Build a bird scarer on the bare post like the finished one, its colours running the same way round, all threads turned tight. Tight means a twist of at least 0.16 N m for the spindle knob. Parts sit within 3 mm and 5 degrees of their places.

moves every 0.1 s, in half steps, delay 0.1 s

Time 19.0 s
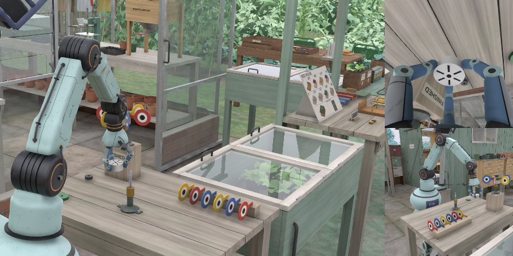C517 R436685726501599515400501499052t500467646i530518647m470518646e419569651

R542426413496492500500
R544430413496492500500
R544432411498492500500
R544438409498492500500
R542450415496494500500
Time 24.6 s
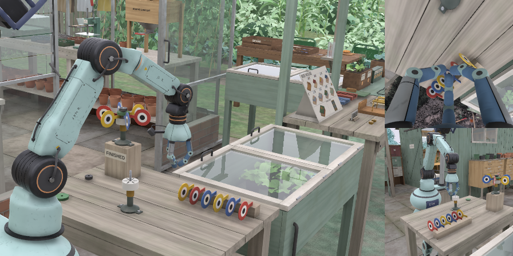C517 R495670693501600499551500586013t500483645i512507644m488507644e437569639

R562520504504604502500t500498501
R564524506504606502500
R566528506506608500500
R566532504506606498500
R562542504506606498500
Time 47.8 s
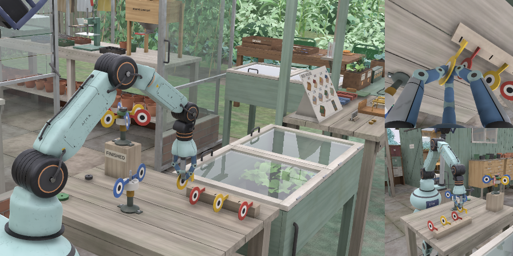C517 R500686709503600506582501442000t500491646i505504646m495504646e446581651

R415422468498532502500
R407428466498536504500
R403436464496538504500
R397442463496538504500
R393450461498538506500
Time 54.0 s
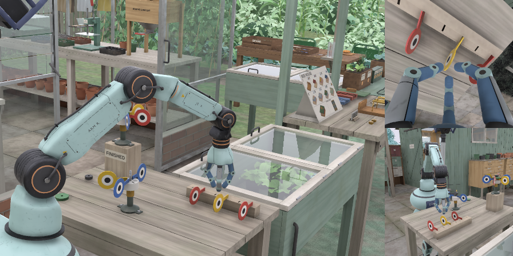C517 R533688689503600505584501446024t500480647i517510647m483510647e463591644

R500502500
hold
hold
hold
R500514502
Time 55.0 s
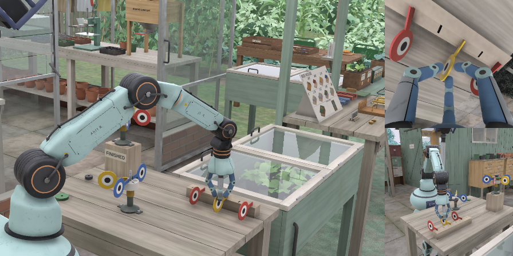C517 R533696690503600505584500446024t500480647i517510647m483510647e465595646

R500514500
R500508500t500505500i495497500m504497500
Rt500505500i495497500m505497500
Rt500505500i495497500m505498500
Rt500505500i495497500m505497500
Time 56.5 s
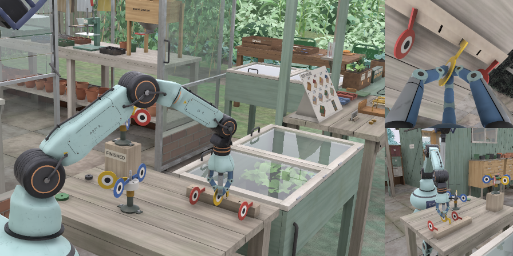C517 R533693690503600505584500446000t500491646i505504646m494504645e465594645

hold
hold
hold
R480480501500476500500
R460458503500450500500
R434444504498424500500
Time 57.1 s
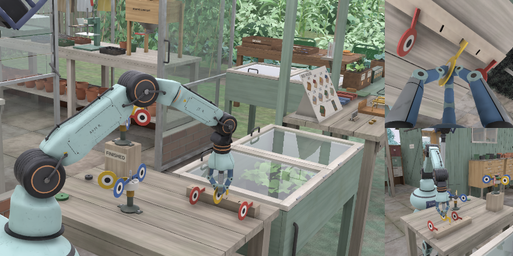C517 R533692690503600505585500447000t500491646i505504646m494504645e463592645

R414446504496404502500
R408452504496394502500
R408456504496390502500
R408460504496390500500
R406464506498390500500
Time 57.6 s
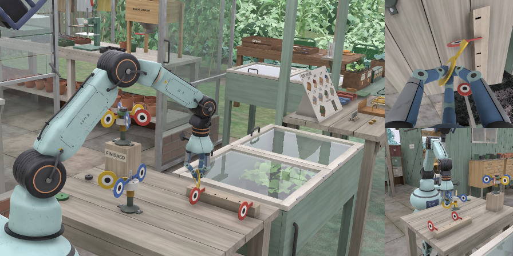C517 R511677691499600503594500535000t500491646i505504646m494504645e448577642

R404466506498390500500
R402468506496390500500
R396474505496392500500
R394482505498398500500
R420502504500432500500
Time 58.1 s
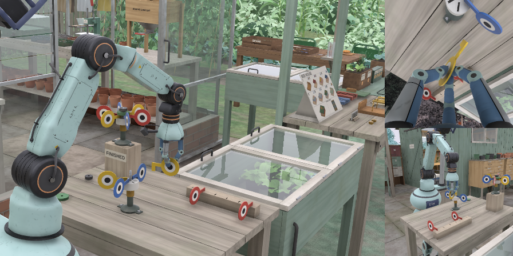C517 R484668692500600500519500598000t500491646i505504646m494504645e431565636

R452522503500466500500
R482522502500488500500
hold
R500500500500500502500
hold
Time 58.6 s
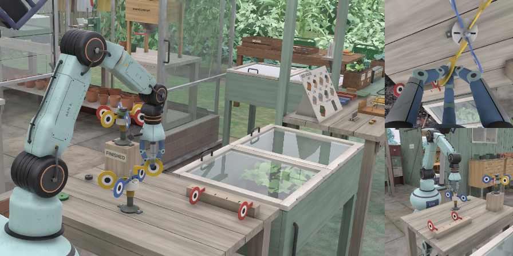C517 R472671693501600500485500599000t500491646i505504646m494504645e426563634

hold
R502514500
R502528500498500500500
R502532500
R500526500
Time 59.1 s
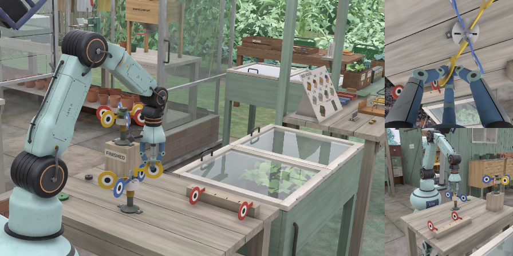C517 R472673692500600499485501599000t500491646i505504646m494504645e427564636

R500520500
R500514500
R500508500
R500504500
hold
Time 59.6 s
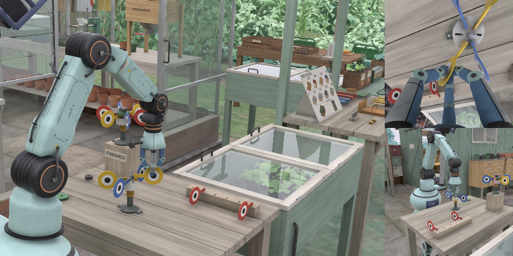C517 R472678693500600499485501599000t500491646i505504646m494504645e429565638

hold
R500508500
R500516500
R500518500
R500512500t500519489i478486482m522487483
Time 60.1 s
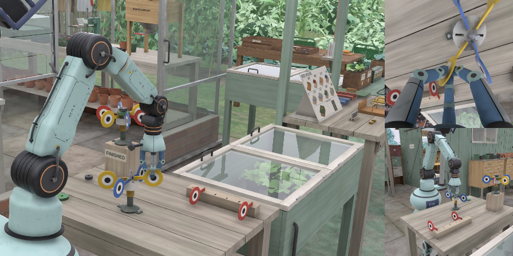C517 R472680693500600499485501599000t500491646i505504646m494504645e429566638

Rt500507497i492495495m508495495
Rt500499500i501500500m499500500
Rt500497500i503501500m497501500
Rt500496499i504502499m496502499
Rt500493499i507503500m494503500
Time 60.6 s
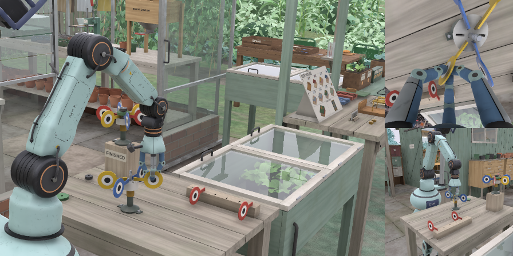C517 R472682692500600499485501599004t500488646i507506646m492505646e430566639

Rt500494500i507503501
Rt500497501m496502501
Rt500500501
hold
Ri501500500m499500501
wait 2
R500472500t500497500i503502500m497502500
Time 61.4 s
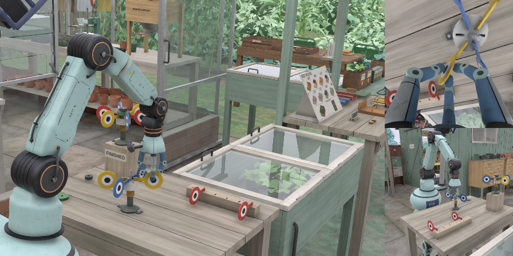C517 R472682693500600499485501599018t500483647i514509647m486509647e430566639

R504446500500506500500
R524438505500530500500
R548450513500560502500
R566472518500584502500i501500500
R572494518502598502500
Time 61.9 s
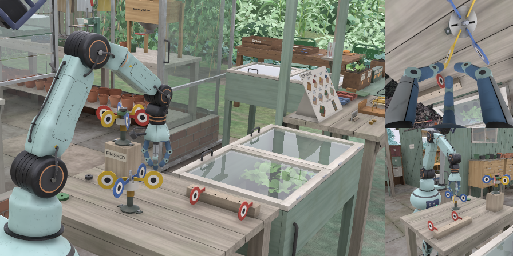C517 R478670694500600499508501600024t500480647i517510647m483510647e429565637

R570508516502606502500
R566512516502606502500
R562518516504606500500
R562524516504606498500
R560530514504606498500
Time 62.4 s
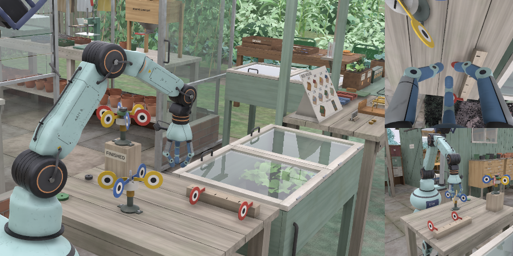C517 R496671699498600502586501551025t500480647i518510647m483510647e441573642

R556536515504604500500
R550546515504604498500
R544556511502596498500
R528558507502566498500
R512550504502534498500
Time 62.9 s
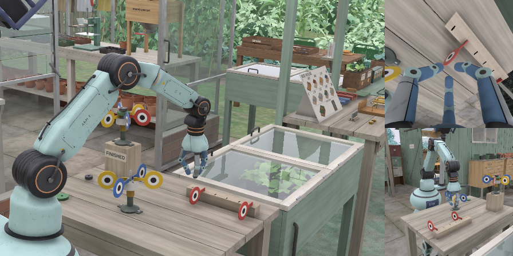C517 R511682703502600505591501460025t500480647i518510647m483510647e451582648

R502528500
R500510500500502498500
hold
hold
R500514498500500502500
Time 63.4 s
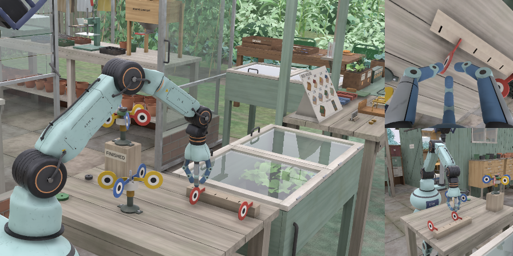C517 R512689703504600505584500446025t500480647i518510647m483510647e453585650

R500528498
R500534500500500502500
R500534502
R500528500
R498522500t500505500i495497500m504497500
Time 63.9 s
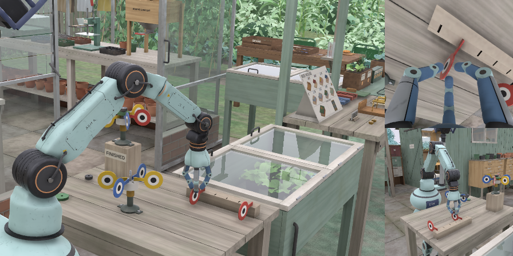C517 R513696703502600505584501446025t500480647i518510647m483510647e455588651

R500514500
R500508500t500505500i495497500m505497500
Rt500505500i495497500m505497500
Rt500505500i495497500m505497500
Rt500505500i495497500m505497500
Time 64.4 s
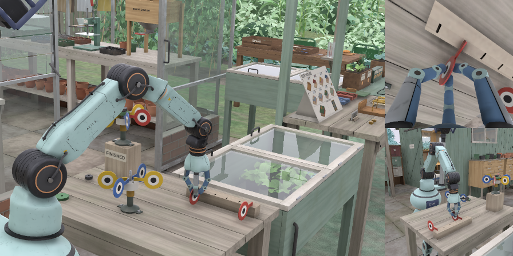C517 R512699703502600505584501446012t500486647i512507647m488507647e456590652

Rt500505500i495497500m505497500
Rt500500499i494497499m501499499
Rt500506497i493495496m507496496
R500494500t500516491i482489487m519489487
R500486500t500525484i474484476m528483477
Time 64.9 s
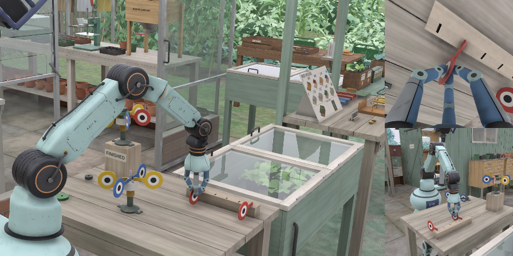C517 R512699703502600505584501446003t500489647i506505647m492505647e456590652

R500476500t500526482i472482473m529482474
R500470500t500526483i471482473m529482474
R500472500t500525483
R500480500
R500488500
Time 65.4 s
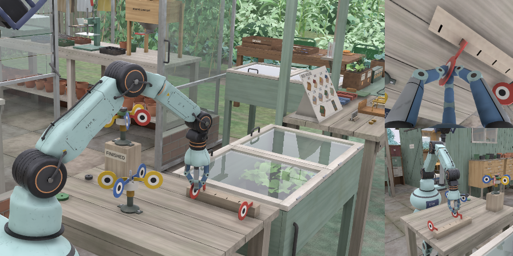C517 R512693703502600506584501446000t500491646i505504646m495504646e454587650

hold
hold
hold
R498474498500490500500
R492446496500478500500
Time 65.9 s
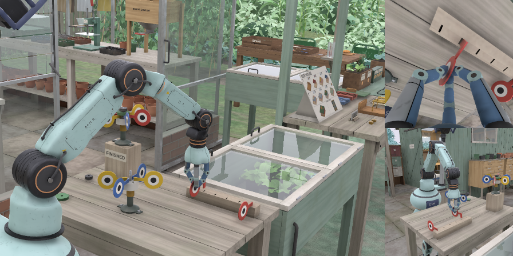C517 R512692703502600505584501446000t500491646i505504646m495504646e454587650

R474422485498462502500
R455408473496450502500
R437410464496442502500
R423422456496436502500
R413436448494434502500
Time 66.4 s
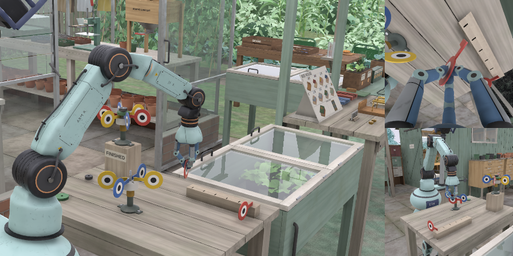C517 R501670696500600504599501486000t500491646i505504646m495504646e444574643

R406452442494434500500
R400466441494434500500
R398482441496438500500
R403508442496442500500
R415534448496450500500
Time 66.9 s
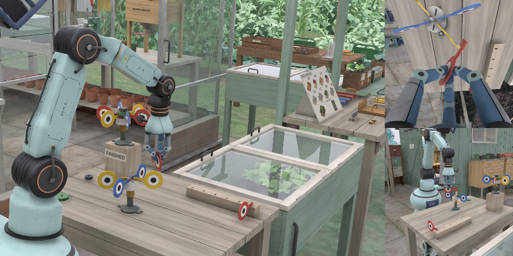C517 R476660681500600500590500543000t500491646i505504646m495504646e423560627

R445548467496468502500
R478546487498486502500
R494530496
R498510500
hold
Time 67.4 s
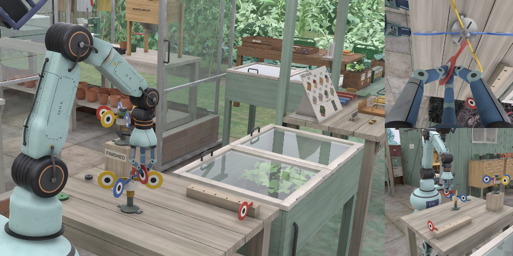C517 R466670675500600498579501561000t500491646i505504646m495504646e418558623

R500500500
R502502500
R502514500498500500500
R500526500496500500500
R500530500
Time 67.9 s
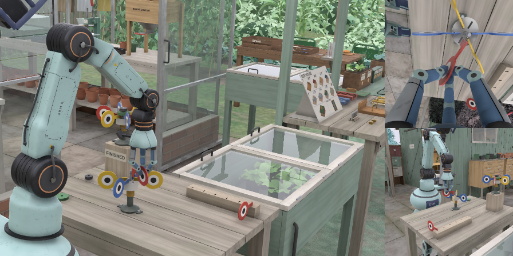C517 R466671675500600498579501561000t500491646i505504646m495504646e419558624

R500526500
R500520498
R500516498
hold
hold
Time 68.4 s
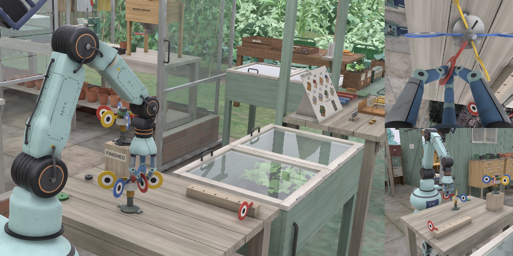C517 R466678675500600497579502561000t500491646i505504646m495504646e422559627

hold
R500510500
R500518500
R500516502
R500510500t500519489i478486482m523486482
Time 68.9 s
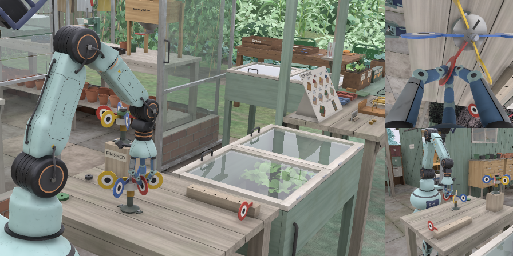C517 R466680675500600497579502561000t500491646i505504646m495504646e423560628

R500506500t500507497i492495495m508495495
Rt500499500i501500500m499500500
Rt500497500i502501500m497501500
Rt500496499i504502499m496502499
Rt500493499i507503500m494503500
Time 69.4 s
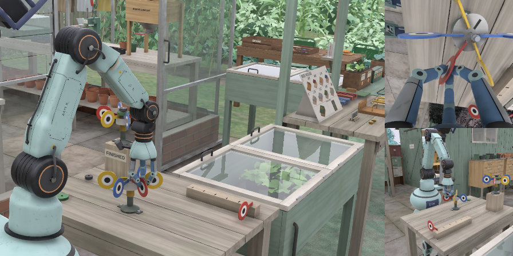C517 R466681675500600497579502561004t500488647i507505646m492505646e423560629

Rm494503501
Rt500497501i505502501
Rt500500501
hold
Ri501500500m499500500
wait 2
R500472500t500497500i503502500m497502500
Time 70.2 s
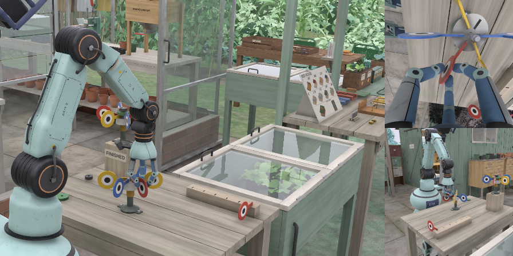C517 R466681675500600497579502561018t500483647i514508647m486509647e423560629

R506448500500502498500
R536444499500512500500
R572456500502522502500
R604478501502534502500i501500500m499500500
R618498501502542500500
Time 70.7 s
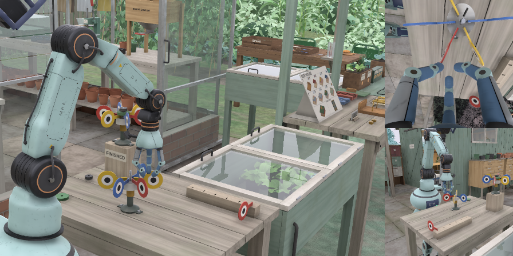C517 R473671675500600498584502554024t500480647i517510647m483510647e423559626

R622510501504548500500
R620514501504550498500
R620518501504552498500
R618522501504554498500
R620524501504554498500
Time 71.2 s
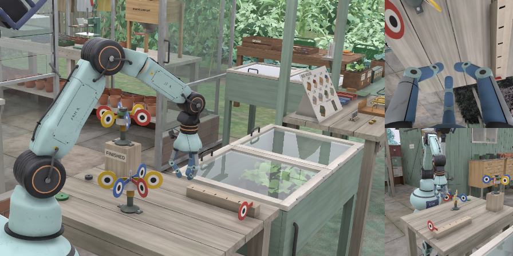C517 R506672675498600501599502513024t500480647i518510647m482510647e442569634

R620526501504554496500
R618528501504552496500
R616530501504550496500
R614536501504546496500
R604542503502540496500
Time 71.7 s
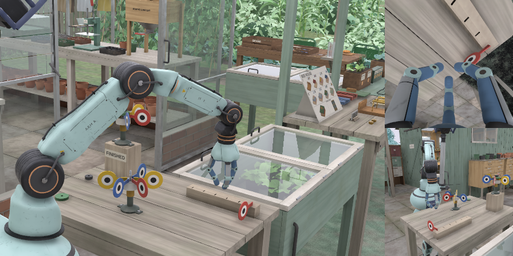C517 R538679676500600505593501464024t500480647i518510647m482510647e464588637

R572546502502526496500
R538544503502512496500
R514526502
hold
hold
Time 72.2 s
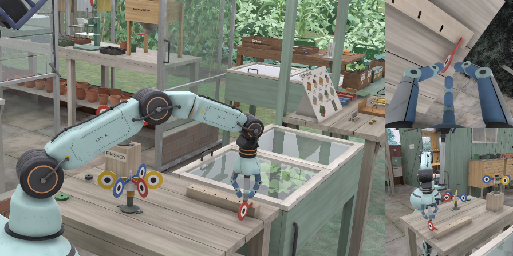C517 R554689676503600506584501446024t500480647i518510647m482510647e476604639

hold
R502514504498500500500
R502526504
R502534504
R500532502
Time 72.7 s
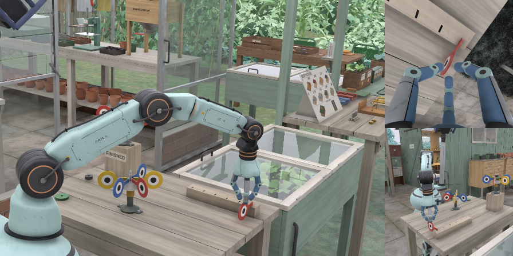C517 R555692676503600505584500446024t500480647i518510647m482510647e476606639

R498528500
R500520500t500506500i496498500m504498500
R500512500
R500508500t500506500i496498500m504498500
Rt500506500i495497500m505497500
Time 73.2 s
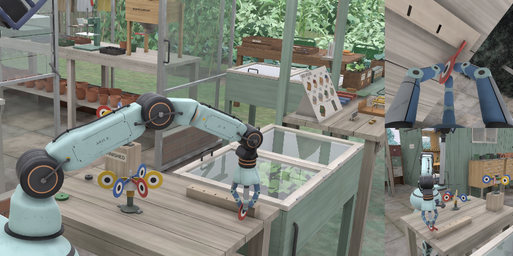C517 R555699676503600505584500446018t500484647i515509647m485509647e477609640

Rt500506500
Rt500506500i495497500m505497500
Rt500501500i495497500m505497500
Rt500500499i500500499m505497499
Rm506496499
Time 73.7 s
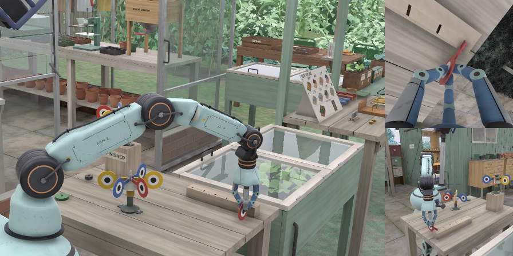C517 R555699676503600505584500446007t500490648i510506648m490506648e477609640

R500494500t500509497i492495496m507495496
R500484500t500519490i479488487m517489487
R500474500t500527483i471483477m526483476
R500470500t500527481i472482475m528481473
R500474500i474482476m527481474
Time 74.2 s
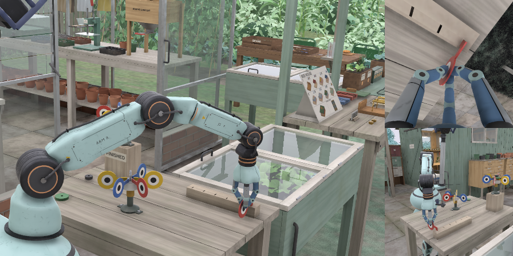C517 R555696676503600505584500446000t500492647i505505645m494505646e477607640

R500480500t500526482i472482475m527481475
hold
R500496500
Rm528482474
hold
R498498500500496502500
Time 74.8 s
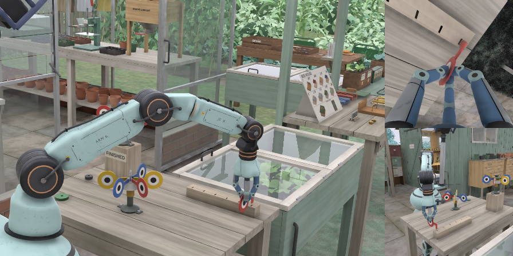C517 R555692676503600505584500446000t500492646i505505645m495505646e476606639

R480480505500478502500
R456462511500452500500
R428448518500424500500
R409446522498402500500
R399448525498392502500
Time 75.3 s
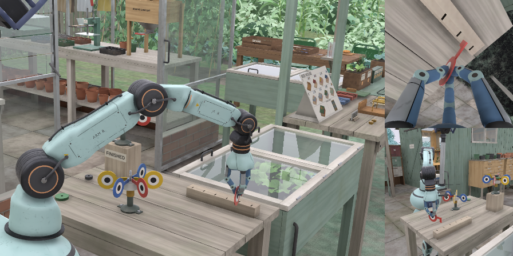C517 R546685679501600506597500477000t500492646i505505645m495505646e470596639

R401454525498390502500
R405458524498388502500
R405460522498388502500
R407464522498390502500
R409466522498390500500
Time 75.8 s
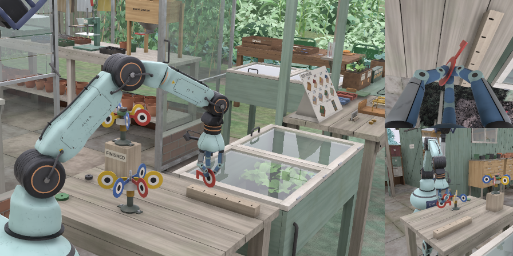C517 R522673684498600503578500563000t500492646i505505645m495505646e453579639

R411468524500390500500
R409470524500390502500
R409472522498390500500
R409474522498390500500
R407476522500388500500
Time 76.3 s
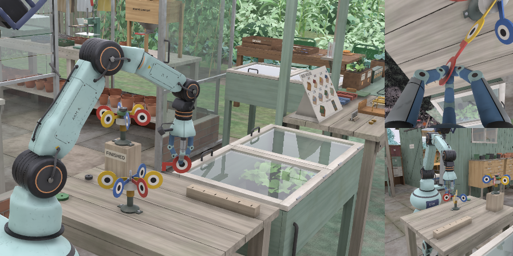C517 R495664691498600499476501597000t500492646i505505645m495505646e437568637

R407478522500390500500
R403480522500390500500
R399484525500388500500
R397490527500390502500
R395498527500392502500
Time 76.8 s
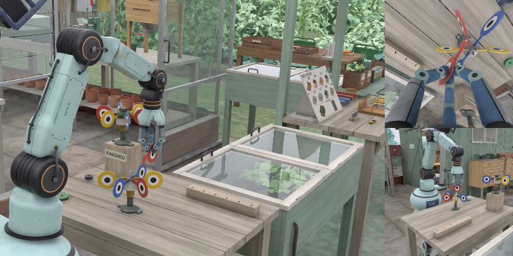C517 R468658697502600498404502528000t500492646i505505645m495505646e423561632

R395520525500394502500
R401542523500400502500
R434554516500430502500
R474554509502466502500
R494534502502488502500
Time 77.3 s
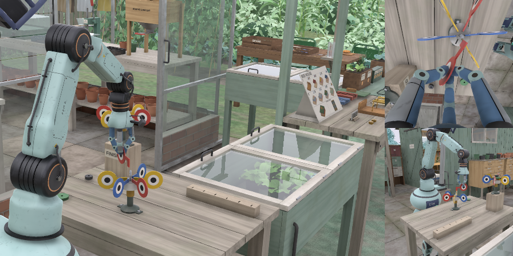C517 R443665703503600500418502443000t500492646i505505645m495505646e416560632

R500512500
hold
hold
R500514502500500498500
R500526502502500498500
